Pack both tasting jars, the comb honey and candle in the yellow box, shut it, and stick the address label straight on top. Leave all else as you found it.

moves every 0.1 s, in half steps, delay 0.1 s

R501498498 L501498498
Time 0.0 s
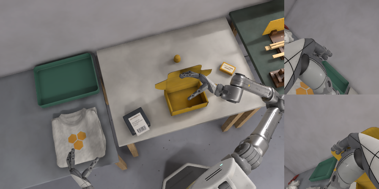C568 R538819387405516475473490596103t509490633i525612635m507613635r489613631e666860376 L415826304522520595594523473104t509510633i525388635m506387635r489387631e442845166

R501496498 L501496498
R501490498e500492500 L501490498e499492502
R503482499e500484500 L503480499e499482502
R504472498e500474500 L504472498e499472502
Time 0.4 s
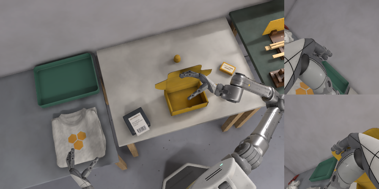C568 R538817387405516475473490596103t509490633i525612635m507613635r489613631e666859376 L415824304522520595594523473104t509510633i525388635m506387635r489387631e442844166

R504464498e499466502 L502464497e499466502
R501454498e498458503 L501454498e499458502
R501450498e498452503 L501448498e498450503
R501452498e498454503 L501450498e499452502
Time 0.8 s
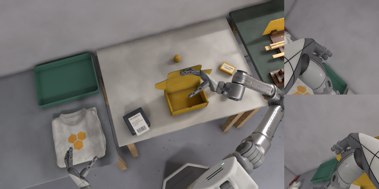C568 R538810387405516475473490596103t509490633i525612635m507613635r489613631e666853376 L415816304522520595594523473104t509510633i525388635m506387635r489387631e442838166

R501456498e499460502 L503456499e499458502
R501456498e499458502 L503456499e499458502
R501458498e500460500 L501458498e499460502
R503458499e500460500 L502456497e500460500
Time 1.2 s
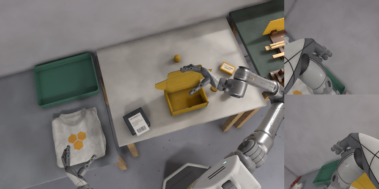C568 R538799387405516475473490596103t509490633i525612635m507613635r489613631e665841376 L415806304522520595594523473104t509510633i525388635m506387635r489387631e442826166

R503458499e500462500 L502458497e499460502
R504456498e500460500 L501456498e499458502
R502458497e500460500 L501458498e499458502
R501460498e500460500 L503458499e499460502
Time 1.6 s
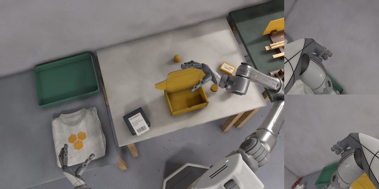C568 R538792387405516475473490596103t509490633i525612635m507613635r489613631e665835376 L415798304522520595594523473104t509510633i525388635m506387635r489387631e442819166

R501456498e499458502 L503456499e499458502
R501456498e499458502 L501454498e499458502
R503458499e500460500 L502456497e500458500
R503460499e500462500 L502458497e500460500
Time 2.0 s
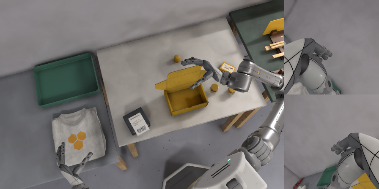C568 R538782387405516475473490596103t509490633i525612635m507613635r489613631e666824376 L415789304522520595594523473104t509510633i525388635m506387635r489387631e442809166

R502458497e500462500 L503460499e499460502
R502456497e499458502 L501456498e499458502
R501456498e499458502 L501456498e499458502
R503456499e499458502 L502456497e499458502
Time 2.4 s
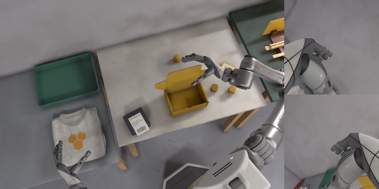C568 R538773387405516475473490596103t509490633i525612635m507613635r489613631e665815376 L415780304522520595594523473104t509510633i525388635m506387635r489387631e442800166

R503458499e499460502 L504458498e499460502
R502464497e500466500 L503464499e499466502
R502460497e498464499 L501460498e498462503
R501456498e498458499 L501456498e499458502
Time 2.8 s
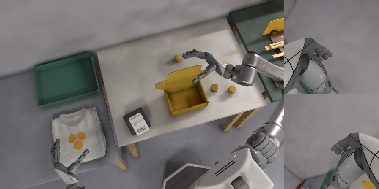C568 R538766387405516475473490596103t509490633i525612635m507613635r489613631e666809376 L415773304522520595594523473104t509510633i525388635m506387635r489387631e442794166

R503452499e500454500 L502452497e499452502
R503454499e500454500 L504452498e499454502
R503454499e499456502 L504452498e499454502
R501458498e499460502 L501456498e499458502
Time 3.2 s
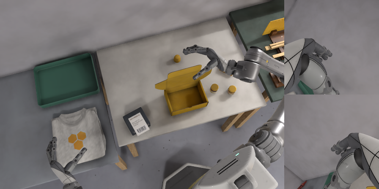C568 R538756387405516475473490596103t509490633i525612635m507613635r489613631e666798376 L415762304522520595594523473104t509510633i525388635m506387635r489387631e442782166

R502460497e500462500 L501460498e499460502
R502466497e501466496 L501466498e499468502
R502474497e501474496 L502474497e499476502
R501486498e498486499 L504484498e499486502
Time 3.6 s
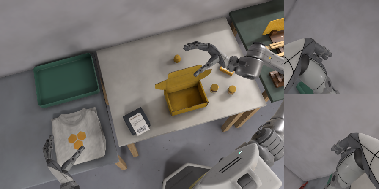C568 R538749387405516475473490596103t509490633i525612635m507613635r489613631e666790376 L415755304522520596594523473104t509510633i525388635m506387635r489387631e442776166

R503494499
hold
L501496498
hold
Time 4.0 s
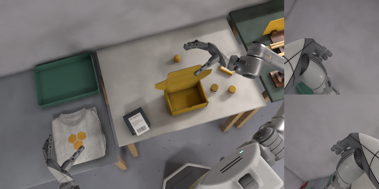C568 R538749387405516475473490596103t509490633i525612635m507613635r489613631e666790376 L415755304522520595594523473104t509510633i525388635m506387635r489387631e442775166

hold
B500500498
B501498488
B501494472
B502491455
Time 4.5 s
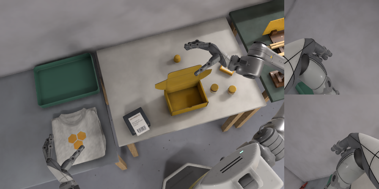C568 R540748387404516476474490596103t509490633i525612635m507613635r489613631e667790375 L415755305523520595593523472104t509510633i525388635m506387635r489387631e441775167

B502488442
B503487433
B502486431
B502487435
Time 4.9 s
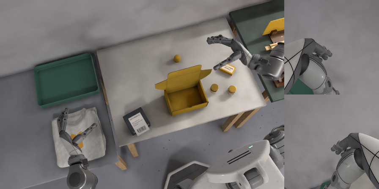C568 R565749394402516491490490599103t509490633i525612635m507613635r489613631e689790361 L429755333538520590588523458104t509510633i525388635m506387635r489387631e433775192

B502489443
B502492456
B501495473
hold
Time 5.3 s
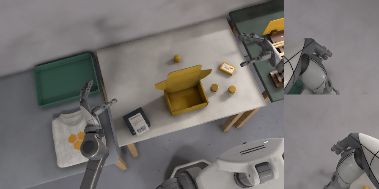C568 R592748396402516508506490599103t509490633i525612635m507613635r489613631e708790343 L448755358552520583580524444104t509510633i525388635m506387635r489387631e428775218

hold
hold
hold
hold
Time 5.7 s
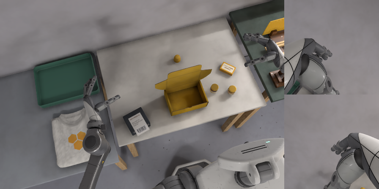C568 R594748396402516510508490599103t509490633i525612635m507613635r489613631e710790341 L449755360554520582579523443104t509510633i525388635m506387635r489387631e428775221

hold
hold
Lr500505501
Lr499529498
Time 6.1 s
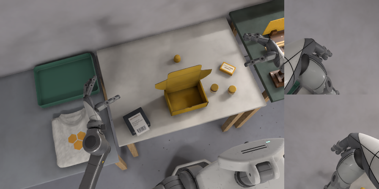C568 R594748396402516509508490599103t509490633i525612635m507613635r489613631e710790341 L450755360554520582579523443104t509510633i525388635m506387635r489387631e428775221

Li501500500r499563474
Lr501561447
Lr505532448
Lr502506470
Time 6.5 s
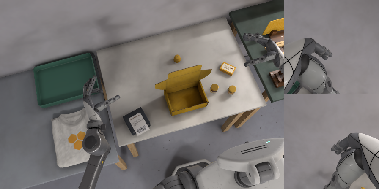C568 R594748396402516509508490599103t509490633i525612635m507613635r489613631e710790341 L450755360554520582579523443104t509510633i526388635m506387635r490455592e428775221

Lr500502492
Lr500501495
hold
Rr500495501
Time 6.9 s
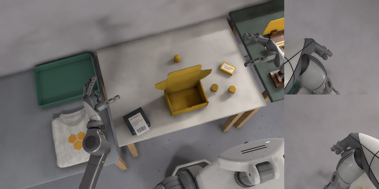C568 R594748396402516509508490599103t509490633i525612635m507613635r489613631e710790341 L450755360554520582579523443104t509510633i526388635m506387635r490457573e428775221

Rr499471498
Ri501500500r499437474
Rr500439447
Rr506466449
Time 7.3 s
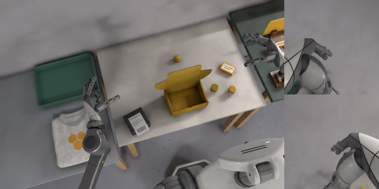C568 R594748396402516509508490599103t509490633i525612635m507613635r484577627e710790341 L450755360554520582579523443104t509510633i526388635m506387635r489457572e428775221

Rr503493469
Rr500498491
Rr499500495
B502500500
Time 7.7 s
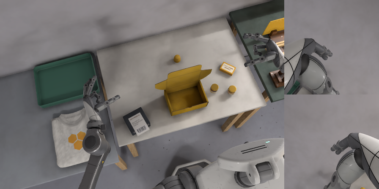C568 R594748396402516509508490599103t509490633i526612635m507613635r490542575e710790341 L450755360554520582579523443104t509510633i526388635m506387635r489457572e428775221

B512500500
Rr500501499 B526499501
B538499502
B542499502
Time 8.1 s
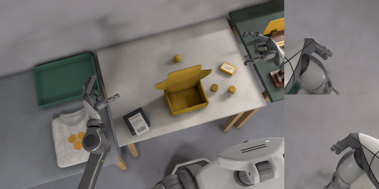C568 R593747401402516510508489599103t509490633i526612635m507613635r489543572e708790351 L448754365554519582579524443104t509510633i526388635m506387635r489457572e426775230

B539499501
B528499501
B513499501
hold
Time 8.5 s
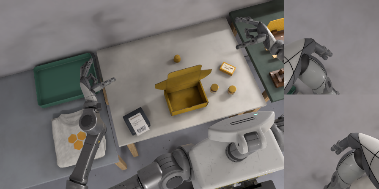C568 R588749419402517509507490599103t509490633i526612635m507613635r489544571e705790362 L444756383553520582579523443104t509510633i526388635m506387635r489457572e424775240

hold
hold
hold
hold
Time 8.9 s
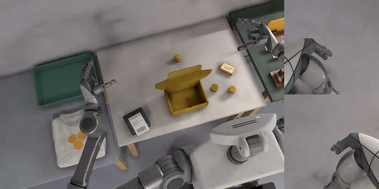C568 R589748415402516509507489599103t509490633i526612635m507613635r489544571e705790362 L445754378553519582579524443104t509510633i526388635m506387635r489457572e423775241

hold
hold
hold
hold
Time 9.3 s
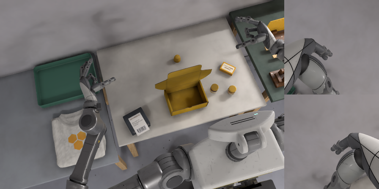C568 R589748417402516509507490599103t509490633i526612635m507613635r489544571e705790362 L444755380553520582579523443104t509510633i526388635m506387635r489457572e424775241

hold
Re507486496
Re518456486
Re526436478
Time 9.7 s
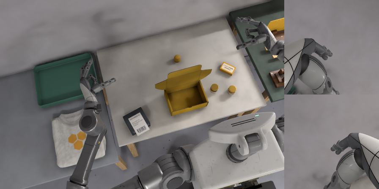C568 R589748417402516509507490599103t509490633i526612635m507613635r489544571e707786361 L444755380553520582579523443104t509510633i526388635m506387635r489457572e423775241

Re527430476
Rt500503501i500499500m500499500e522430477 Lt500497501i500501501m500501500
R499498496495498505500t501506501i500495501m500496500e514452485 L508508508497508505500t501494501i500505501m500504500
R495496495488496514500t501509500i500492500m500493500 L517522523494520515500t501491501i500508501m500508500
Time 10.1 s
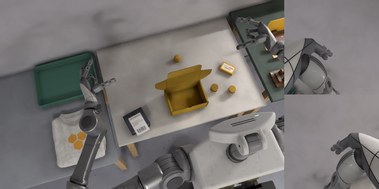C568 R589748416402516509507490599103t509491633i526611635m507612635r489544571e711773357 L445755380554520582579524443104t509509633i526388635m506388635r489457572e423774241

R492496492475490527500t502510500i500491500m500490500 L531542539491528520500t502490500i500509500m500510500
R489494487463486538500t501508500i500491500m500489500 L543560550491528520500t502491499m500510500
R491490485455484546500t501503500i500496500m500495500 L552568557491526518500t501491500m500510500
R493488486453484548500i499500500m501500500 L555572558494524517500t501496500i500503499m500505500
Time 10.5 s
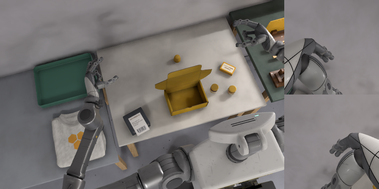C568 R587747414400496500500511599080t511503634i526599636m506600635r489544571e709782359 L452766388564532569563529428080t511496634i526400636m506400635r489457572e419772252

R496486491448482551500t500505500i500498500m500499500r500500499 L555572558494520515500t501495500i500507499m500505500
R500486494445482554500t500501500i500498500m500498500r501500500 L555572558494520515500t500499500i500498500m500501500
R504488499443484553500t500503500 L555572558492518515500t500494500i500499500m500504500r500500498
R507490504446484548500t500499500e476556504 L555572558492518515500t500499500i500503500m500502500r500500499
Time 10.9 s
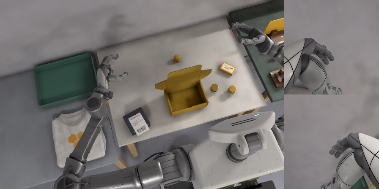C568 R586742413409459497477544587076t511505634i525598636m507599635r490544571e704796361 L463782401570542557548532418071t512491634i526402636m506405635r489457571e416777269

R512490509446484550500m500499500r499500500 L557572558495518513500i500503500m500503500r500500501
R515492514441484553500r499500500 L557572558495518513500t500501500i500504500r500500501
R518496517441484551500t500499500 L557572558495518513500t500498500i500500499
R519500521444486548500 L557572560495518513500t500493500i500502500m500502500r500500498
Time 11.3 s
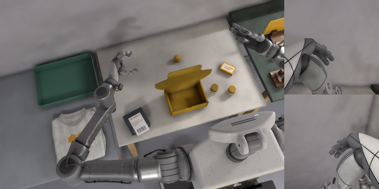C568 R589740416426433509453560564076t511505634i525597636m507598635r489544571e701804360 L474795411573550548536532412067t512490634i526405636m506408635r489457571e415781283

R519504523447488546500 L557572560495516513500t500501500m501500500r499500500
R520508526449488547500 L557572558494516515500t500502500i500503500r500500501
R524514529446486550500 L557572558494516515500t499504500i500502500m500499500r500500501
R526520536441486553500 L559572561493518513500
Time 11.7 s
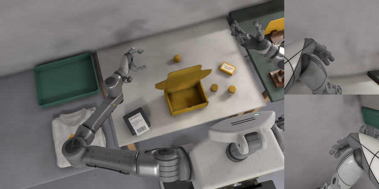C568 R594740423453419536424557530077t511505634i525597636m507598635r489544571e697813358 L486813425573559535520531407064t512489634i525408635m507409635r489457571e419785307

R525524538439488552500e515486491 L559572561493518513500
R526528536444488550500e517478490 L557572560494516515500
R526534536444488550500e510492492 L557572560494516515500
R526544542441490553500e500506494 L557572560495518513500
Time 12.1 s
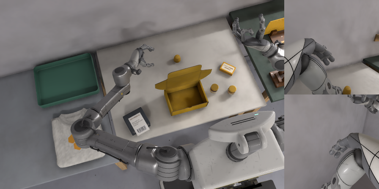C568 R601746433478428566405531502077t511505634i525597636m507598635r489544571e700810356 L498829438571567523505527404065t512490634i525409636m507408635r489457571e427786328

R525548539443490553500e493516494 L557570560495518513500
R522550537445492552500e489524493 L557572558494518515500e572512597
R521552532448494551500e487528493 L557572558494518517500e582512598
R519556530450496549500e484530492 L555574558494520517500e593510596
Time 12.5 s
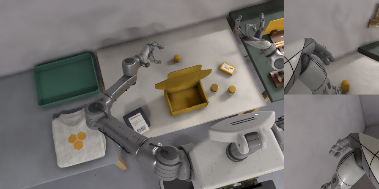C568 R607758443495456589401492491077t511505634i525597636m507598635r489544571e699814354 L510845450566574510489523403065t512490634i525409636m507408635r489457571e441788348

R520564528450496551500e482536489 L555572558494522517500
R519574530445496554500 L555572558493524519500
R518578527446498556500 L550564548493526521500
R517576523449500553500 L541552535492526523500
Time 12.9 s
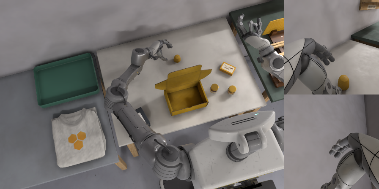C568 R611774450502492600412453498077t511505634i525597636m507598635r489544571e695822351 L521861462558582494470515406065t512490634i525409636m507408635r489457571e466792366

R514580518449504553500 L524528521496518517500
R513586516449506555500 L509504506500508508500
R510594511446508558500 L497498497
R509598506446510558500e464546478
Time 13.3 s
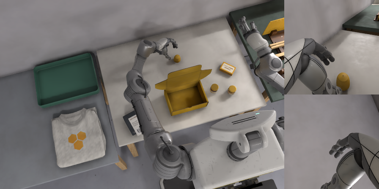C568 R615793455500530595438425523077t511505634i525597636m507598635r489544571e688832346 L526867466549586486458509410065t512490634i525409636m507408635r489457571e478794371

R510604502446514556500e461546475
R511608499448516557500e456548472
R508608494449520555500
R507608487449522553500
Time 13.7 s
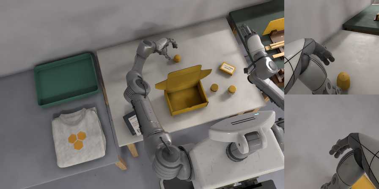C568 R617817455488562578475422558077t511505634i525597636m507598635r489544571e680842339 L526867466549586486458509410065t512490634i525409636m507408635r489457571e479795371

R505608479450526551500
R505608474450528549500e439546464
R504610468451532547500e437542463
R503610464454534544500e435540463
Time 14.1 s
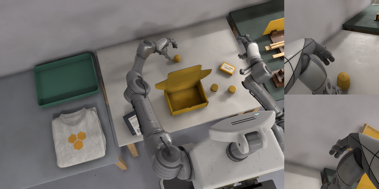C568 R617841450473579555514446583077t511505634i525597636m507598635r489544571e668851331 L525867466549586486458509410065t512490634i525409636m507408635r489457571e479794371

R503606457455534540500e433536462
R503596457458534535500e437530465
R502576461467528525500e449522474
R501550471478520515500
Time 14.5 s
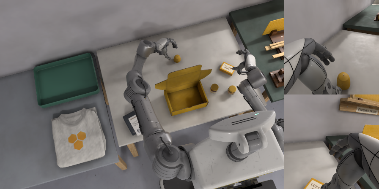C568 R618863441461584538546482587077t511505634i525597636m507598635r489544571e656858322 L525867466549586486458509410065t512490634i525409636m507408635r489457571e479795371

R500526484488512507500
hold
R501500496
hold
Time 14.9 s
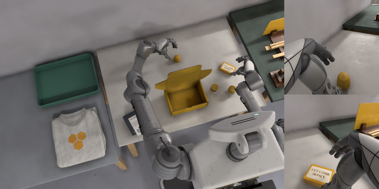C568 R618869438459584534553491585077t511505634i525597636m507598635r489544571e653859321 L525867466549586486458509410065t512490634i525409636m507408635r489457571e479795371

hold
hold
L500496494
R499496498 L500494492
L498494491
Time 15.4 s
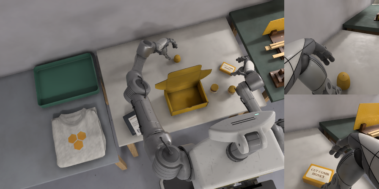C568 R618869438459585534552491585077t511505634i525597636m507598635r489544571e653859321 L525867466549586486458509410065t512490634i525409636m507408635r489457571e478794371

R499496498
hold
hold
R492524508
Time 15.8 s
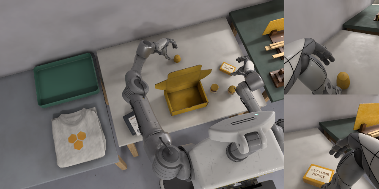C568 R618868438459585534552491585077t511505634i525597636m507598635r489544571e653859321 L525867465549586486458509410065t512490634i525409636m507408635r489457571e477794371

R485550519500502502500t500501500i500499500m500498500
R478560523t501504500i500496500m500495500
R476554521i500496500m500495500
R478544515t501504500i500496500m500495500
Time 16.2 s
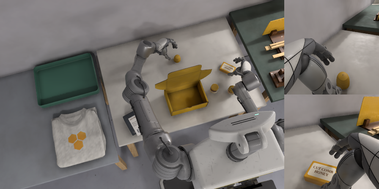C568 R615878442459584534553492584071t511507634i525595636m507594635r489544571e647860322 L525867465549586486458509410065t512490634i525409636m507408635r489457571e477794371

R482532508t501504500i500496500m500495500e483502510
R489516503t501504500i500495500m500495500
R498504500t501504500i500495500m500495500
Rt501504500i500495500m500495500
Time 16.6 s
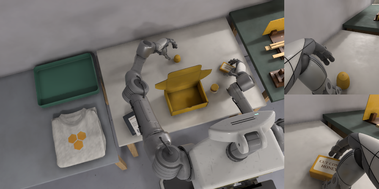C568 R611884444459584534553492584061t512511634i525589636m507588635r489544571e645861322 L525867465549586486458509410065t512490634i525409636m507408635r489457571e477793371

Rt501504500i500495500m500495500
Rt501504500i500495500m500495500
Rt500499500i500495500m501500500
Rt500502500i500499500m500499500
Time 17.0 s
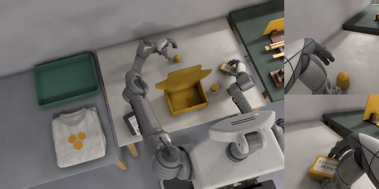C568 R612884444459584534553492584054t513514634i525584636m507584636r489544571e645861322 L525867465549586486458509410065t512490634i525409636m507408635r489457571e477794371

Rt500508500i500498500m500497499r500500498
Rt501513499i500497500m500494499r500500497
R500496498t501513498i500495499r500500497
R500482498t501513499i499493499m500493499r500500497
R497466495t501512499m499492498r500500497
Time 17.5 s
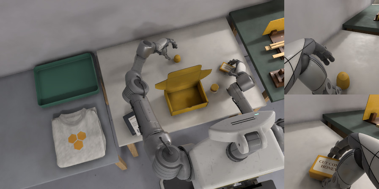C568 R612884444459584534553492584052t513516634i526584636m507584636r489544569e645861322 L525867465549586486458509410065t512490634i525409636m507408635r489457571e477794371

R492448473t501512499r500500497
R485436447500498498500t501513498r500501497
R470442422500496498500t501513498r500501497
R455454410500494500500t501513498r500501497e496504451
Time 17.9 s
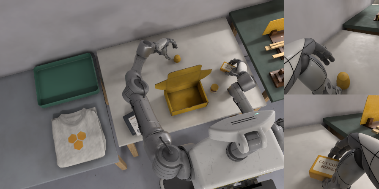C568 R610873437459585534553491585051t513515634i525583636m506583635r489544564e645861317 L525867465549586486458509410065t512490634i525409636m507408635r489457571e477793371

R443462409500494500500t501513499m500494499r500501497e512498460
R432466412500494500500t501513499e504500468
R423470420500494502500t500513499r500501498e497500481
R416472427498494501500t500513498i500494499r500501499e489502493
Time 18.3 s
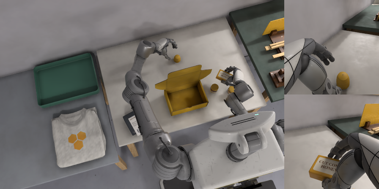C568 R597866419458585533550490586051t513515634i525583636m506583636r489545561e645861309 L525867465549586486458509410065t512490634i525409636m507408635r489457571e477794371

R410474433498494501500t500513498e487502509
R404476438500494500500t500513498e484504523
R400480446500492500500t500513498e483504541
R399482451500492502500t500513499e477502556
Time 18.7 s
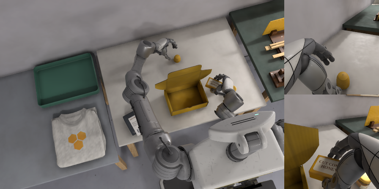C568 R581862408457585532547491588051t513515634i526583635m507583636r489546560e643862310 L525867465549586486458509410065t512490634i525409636m507408635r489457571e477794371

R395486461500492502500t500513499e476500576
R391490466498492500500t500513499e464498584
R389494474498492500500t500513498e453494587
R388498479500490502500t500513498e439494567
